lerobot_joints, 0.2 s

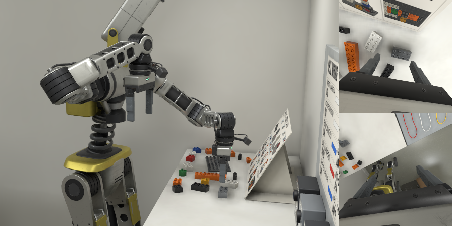R joints 113 68 -78 134 -59 107 -109, 270 -240 370, 0 0 -100, 0 -100 0, 110. L joints 42 31 -55 100 -128 101 -114, 421 147 72, -1 1 -100, 24 -97 -1, 82. Torso joints 476. Base. Camera 934 -1533 687, -39 89 -21, 91 40 1
{"right_j1.pos": 113.1, "right_j2.pos": 68.4, "right_j3.pos": -77.7, "right_j4.pos": 133.9, "right_j5.pos": -59.4, "right_j6.pos": 107.3, "right_j7.pos": -108.8, "right_grip.pos": 100, "left_j1.pos": 42.5, "left_j2.pos": 31.2, "left_j3.pos": -55.4, "left_j4.pos": 99.7, "left_j5.pos": -128.3, "left_j6.pos": 100.7, "left_j7.pos": -113.7, "left_grip.pos": 74, "t1.pos": 475.8, "forward.pos": 0.0, "left.pos": 0.0, "turn_left.pos": 0.0}

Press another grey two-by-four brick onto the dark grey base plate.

{"right_j1.pos": 113.0, "right_j2.pos": 68.4, "right_j3.pos": -77.7, "right_j4.pos": 133.9, "right_j5.pos": -59.4, "right_j6.pos": 107.3, "right_j7.pos": -108.8, "right_grip.pos": 100, "left_j1.pos": 42.5, "left_j2.pos": 28.4, "left_j3.pos": -57.4, "left_j4.pos": 95.9, "left_j5.pos": -130.1, "left_j6.pos": 98.2, "left_j7.pos": -114.9, "left_grip.pos": 74, "t1.pos": 475.8, "forward.pos": 0.1, "left.pos": 0.1, "turn_left.pos": 0.0}
